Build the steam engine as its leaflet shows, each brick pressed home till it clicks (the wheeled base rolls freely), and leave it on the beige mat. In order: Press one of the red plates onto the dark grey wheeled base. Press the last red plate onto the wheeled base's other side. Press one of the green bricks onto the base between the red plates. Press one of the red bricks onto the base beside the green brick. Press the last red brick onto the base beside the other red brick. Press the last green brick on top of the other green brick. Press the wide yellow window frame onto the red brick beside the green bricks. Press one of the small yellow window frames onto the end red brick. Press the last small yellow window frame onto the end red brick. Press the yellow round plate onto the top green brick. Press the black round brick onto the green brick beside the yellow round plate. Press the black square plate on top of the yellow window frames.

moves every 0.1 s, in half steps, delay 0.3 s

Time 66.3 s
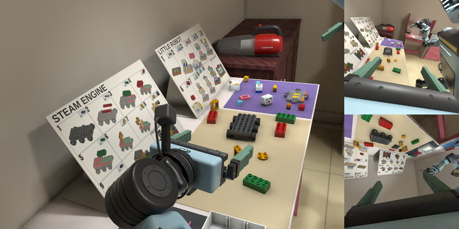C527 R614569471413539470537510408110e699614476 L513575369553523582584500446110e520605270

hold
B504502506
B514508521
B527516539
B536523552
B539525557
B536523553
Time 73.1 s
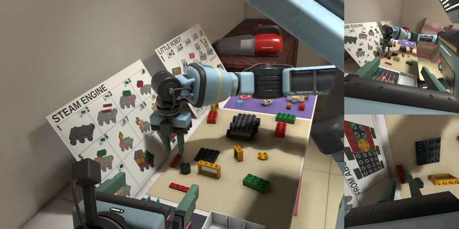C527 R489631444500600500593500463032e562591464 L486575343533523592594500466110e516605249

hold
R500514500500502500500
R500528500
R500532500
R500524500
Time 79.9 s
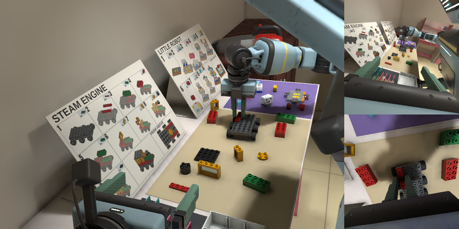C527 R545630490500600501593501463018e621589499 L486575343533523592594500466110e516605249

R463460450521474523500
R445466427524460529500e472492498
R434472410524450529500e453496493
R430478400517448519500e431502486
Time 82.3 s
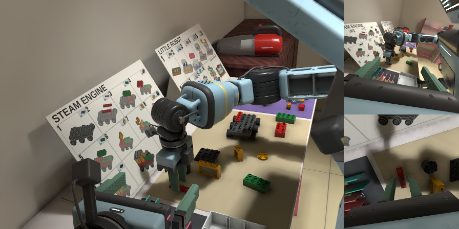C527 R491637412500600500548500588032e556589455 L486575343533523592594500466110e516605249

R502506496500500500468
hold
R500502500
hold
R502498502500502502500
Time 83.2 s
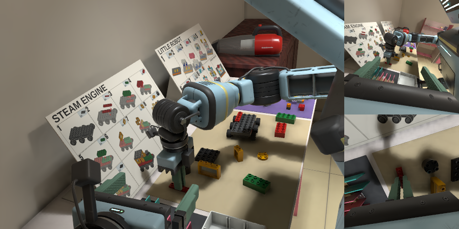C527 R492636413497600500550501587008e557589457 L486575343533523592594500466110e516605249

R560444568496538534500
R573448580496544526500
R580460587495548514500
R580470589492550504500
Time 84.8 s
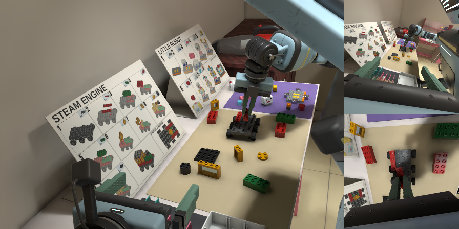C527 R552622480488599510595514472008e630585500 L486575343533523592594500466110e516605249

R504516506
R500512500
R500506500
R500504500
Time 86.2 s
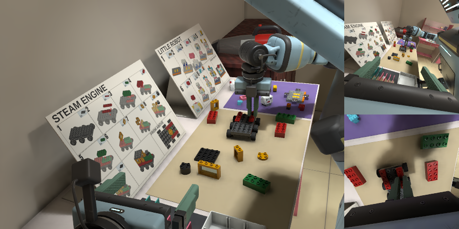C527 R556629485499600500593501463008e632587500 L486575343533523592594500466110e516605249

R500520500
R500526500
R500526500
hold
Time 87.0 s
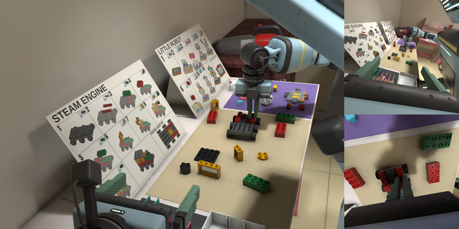C527 R556630486499600501593502463008e632587500 L486575343533523592594500466110e516605249

R500514500
R500502500500500498510
R500500500
hold
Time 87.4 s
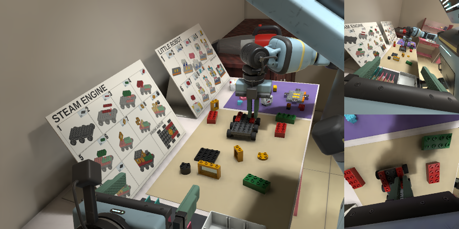C527 R556630486499600501593501463008e632587500 L486575343533523592594500466110e516605249

hold
R500496500
R498486496500500502500
R497474490504496506530
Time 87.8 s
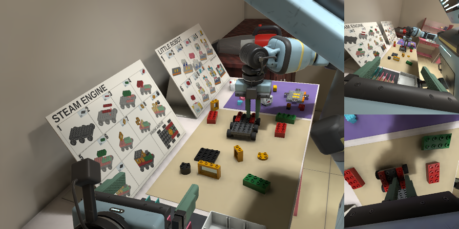C527 R556630486500600501593501463018e632587500 L486575343533523592594500466110e516605249

R494474470513486515500
R489480447520474525500
R483488421524464525500e498498502
R480494405523456521500
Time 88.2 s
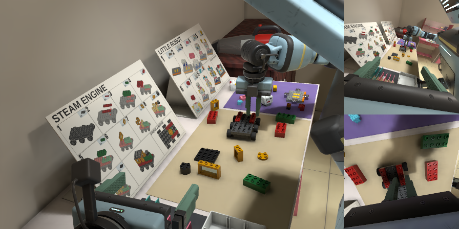C527 R556626483494600505594507467034e633586500 L486575343533523592594500466110e516605249

R477498395517452513500
R477504391508450505500
R477506391504450498500
R477508391502450494500
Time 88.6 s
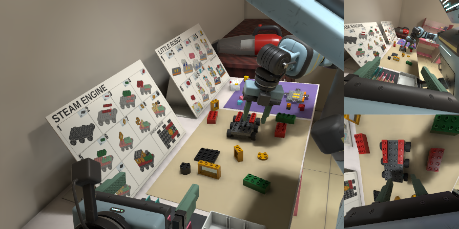C527 R552624463475596515597525500048e627587500 L486575343533523592594500466110e516605249

R477510393502450494500e404514478
R479512393502450496500e406512470
R479512393500450500500e409514462
R479512395500452502500
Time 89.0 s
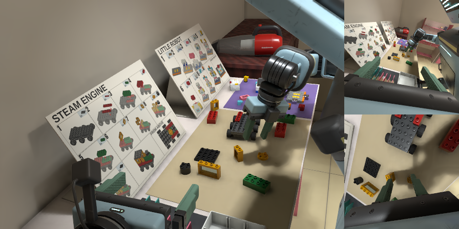C527 R548626440473596508590522536048e607592496 L486575343533523591594500466110e516605249

R482512407502458502500
R483508423502466502500
R489506447500476502500
R494506470500486502500
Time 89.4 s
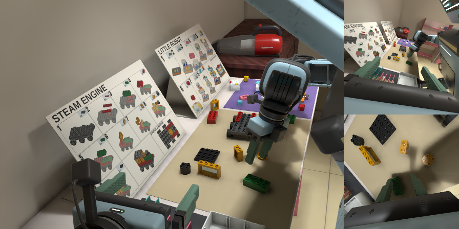C527 R544628418471596500572521566048e588595487 L486575343533523591594500466110e516605249

R497504488500494502500
R500504496
hold
hold
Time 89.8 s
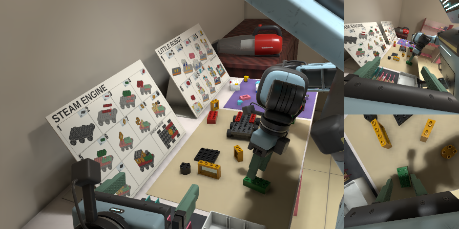C527 R542629410470595498563522574048e582596483 L486575343533523591594500466110e516605249

hold
R500510500501498488500
R502518500502498474500
R502524498504498464500e471478486
R504524498504498462500e469472486
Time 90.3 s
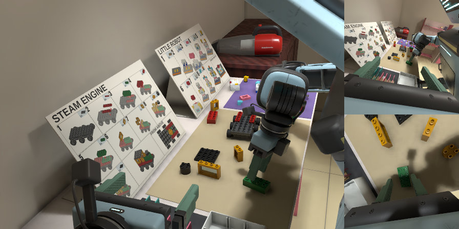C527 R542630410471596497563521575048e581596482 L486575343533523592594500466110e516605249

R502520498502500472500e479488487
R502516500499500486460
R500508500500500496460
R500502502500500500460
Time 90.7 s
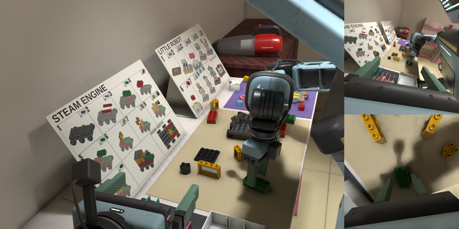C527 R543635410496600500565502576048e576593479 L486575343533523592594500466110e516605249

R500500500500500500490
R500498500500500500490
R500484504500502502490
R501468512500506506500e507466516
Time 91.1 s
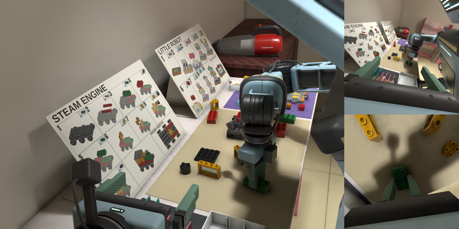C527 R543637410500600500565500576030e576594479 L486575343533523592594500466110e516605249

R502460534499516518500e532448538
R506460560500528528500e564458556
R509462588500540532500e594474566
R513464607500548532500
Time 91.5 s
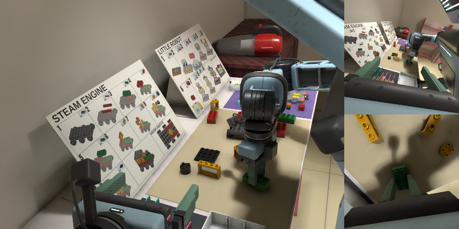C527 R543632411496600500568502574030e579587483 L486575343533523592594500466110e516605249

R513470619499552524500
R514476621499554512500
R513484619498554506500
R513488619498554504500
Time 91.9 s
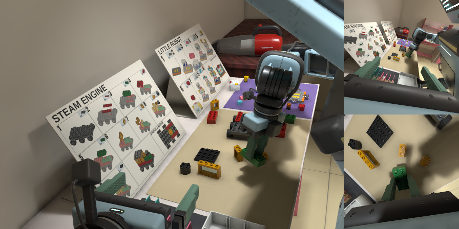C527 R545624431474596504584521550030e602583496 L486575343533523592594500466110e516605249

R513494619496554500500
R513500619494554496500e566488506
R513504615489552489500e548488503
R513504605483548481500e522492501
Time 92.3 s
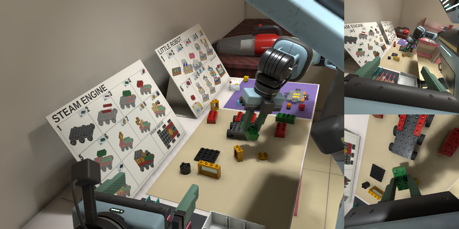C527 R547621457472595513596526512030e622581501 L486575343533523592594500466110e516605249

R509510582478538475500
R508512558478526475500
R504512532485514483500
R501512514493506490500
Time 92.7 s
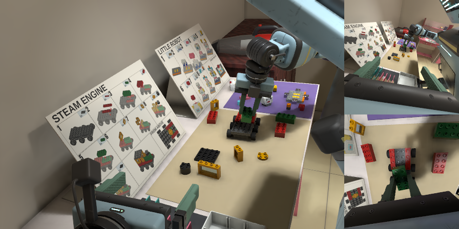C527 R550622481488599510595514473030e629580501 L486575343533523592594500466110e516605249

R500510504
R500506500
R500504500
R500504500
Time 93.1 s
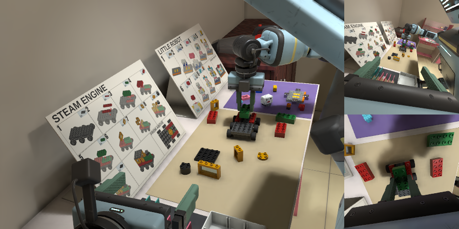C527 R550624487500600501593501463030e626580501 L486575343533523592594500466110e516605249

hold
hold
R500500500
hold
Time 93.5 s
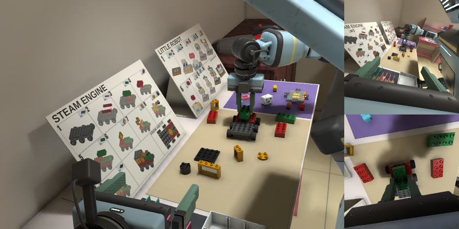C527 R551625487500600501593501464030e626581501 L486575343533523592594500466110e516605249

hold
R500506500498500500500
R502512502496500500500
R502514504
R502514506
R502520504
R500524502
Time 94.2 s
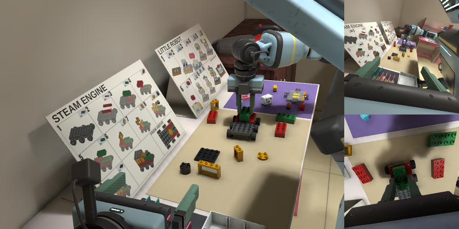C527 R551627487500600500593500464030e627581501 L486575343533523592594500466110e516605249

R500534500
R500540500
R500536502
hold
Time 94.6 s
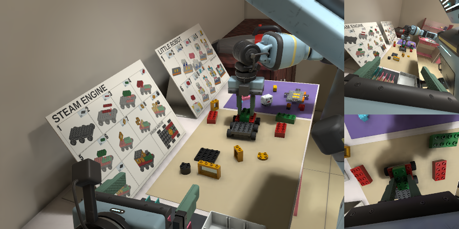C527 R551629488499600500593501464030e627582501 L487575343533523592594500466110e516605249

hold
hold
hold
R500518500
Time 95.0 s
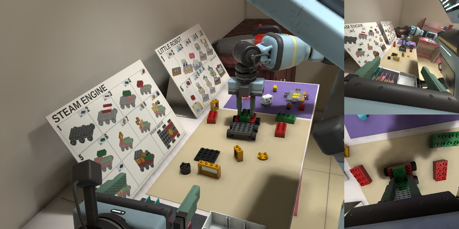C527 R551629488499600500593501464030e627582501 L487575343533523592594501466110e516605249

R500504500498500498510
R500500500
hold
R500496500
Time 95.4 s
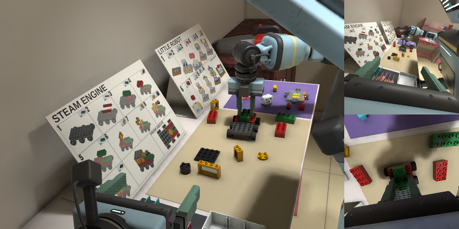C527 R551629488499600500593501464033e627582501 L486575343533523592594500466110e516605249

R500496500
R500488500
R500478500502502502500
R504472498506508508500
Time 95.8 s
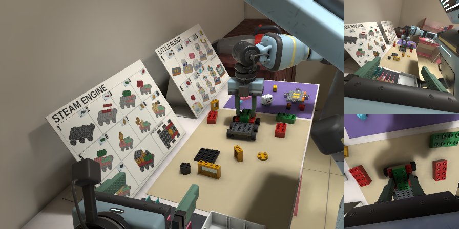C527 R551629488500600499593500464040e627582501 L486575343533523592594500466110e516605249

R512472493513518513540
R519478489519536523500
R529486484522552531500
R537494480514562529500
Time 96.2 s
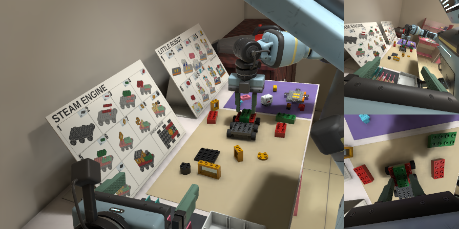C527 R552624488496600502591505460040e630580501 L486575343533523592594500466110e516605249

R539500478504568526500
R539508478495570520500e544492493
R539514476489570515500e532494494
R539518476485568513500e532494494
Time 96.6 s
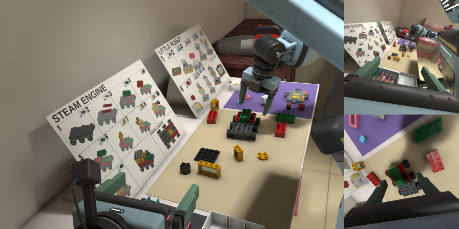C527 R558621484479596519566528430080e643579500 L486575343533523592594500466110e516605249

R541522475483568509500
R541520477478570501500
R539520478474568496500
R533518480476560494500
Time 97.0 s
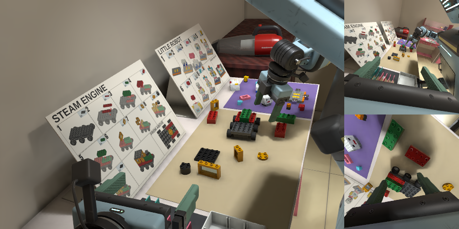C527 R567625479478595521519526405080e650578498 L486575343533523592594500466110e516605249

R527516484482550495500
R519512489490536497500
R512510493496520498500
R506506496498508500500
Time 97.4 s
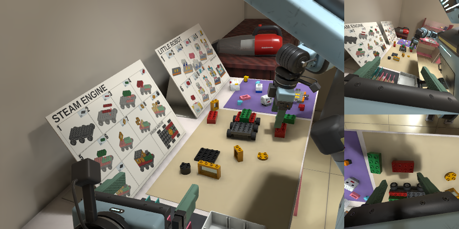C527 R574629474489599512473509404080e652578498 L486575343533523592594500466110e516605249

R502504498
R500502500
hold
hold
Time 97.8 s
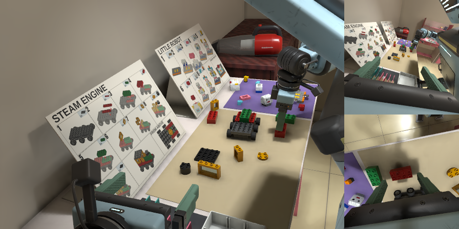C527 R577631473490599510460505408080e653579497 L486575343533523592594500466110e516605249

R500524502496500494500
R502546502489500489500
R502542502485498487500
R502524500487498489460
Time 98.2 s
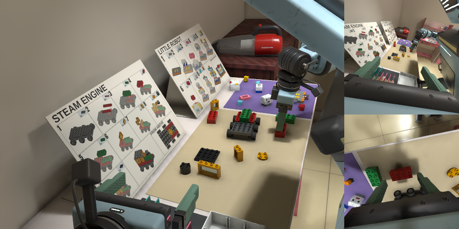C527 R577633473492599509461505408080e653579498 L486575343533523592594500466110e516605249

R502510498494500494460
R500504500498500498460
R500500500500500500490
R500500500500500500490
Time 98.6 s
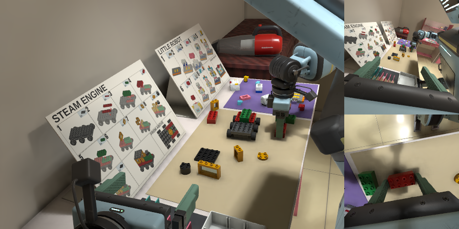C527 R577639473500600500462500408063e650581498 L486575343533523592594500466110e516605249

R498490500500498502490
R496480502502494502500
R486472503508480505500
R476470501513464511500
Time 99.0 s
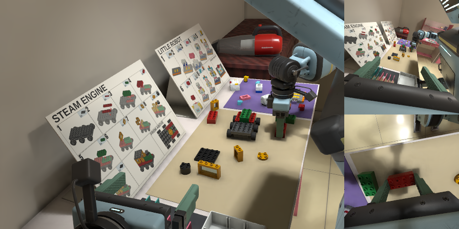C527 R577638473500600500462500407062e650581498 L486575343533523592594500466110e516605249

R464468502521448517500
R456466505527438518500
R452466505529432514500e478492505
R452466505526432506500
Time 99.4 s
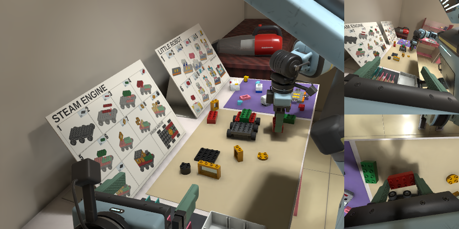C527 R572632474491599509486508401062e649581499 L486575343533523592594500466110e516605249

R452470505520432499500
R452474505514432493500
R452478505511432489500
R452484505509432485500
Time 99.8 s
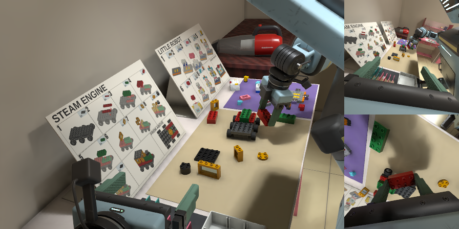C527 R562625475478595520534527410062e642580500 L486575343533523592594500466110e516605249

R454492505503434480500
R458498505492440472500e436496502
R466506502486450469500e436498500
R476514501484464471500e444502497
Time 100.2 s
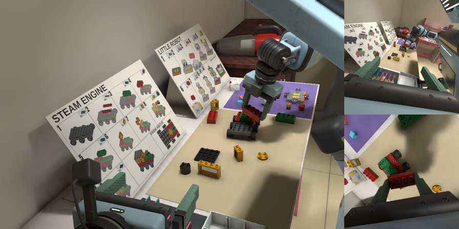C527 R552621476480597515576525440062e632580501 L486575343533523592594500466110e516605249

R488522501489480481500
R496526500493492490500
R500522500
R500516500500498500500
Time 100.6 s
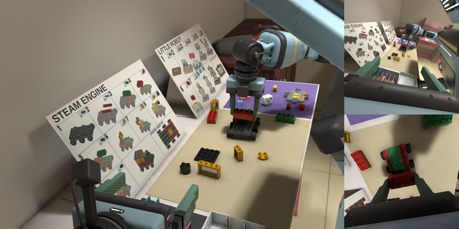C527 R546624476498600502592503462062e620580500 L486575343533523592594500466110e516605249

R500510500
R500506500
hold
hold
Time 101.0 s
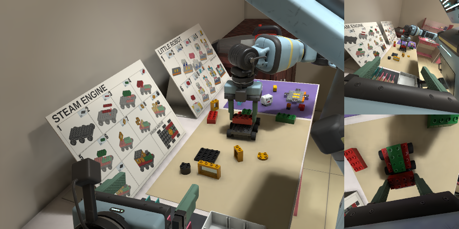C527 R546627476499600501593501464062e620582500 L486575343533523592594500466110e516605249

hold
R500500500
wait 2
R502506502
R504510506
R502512506
R500512504
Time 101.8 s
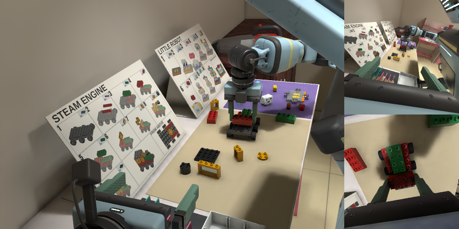C527 R546628476499600501593501464062e620582500 L486575343533523592594500466110e516605249

R500518502
R500524502
R500534502
R502540502500500498500
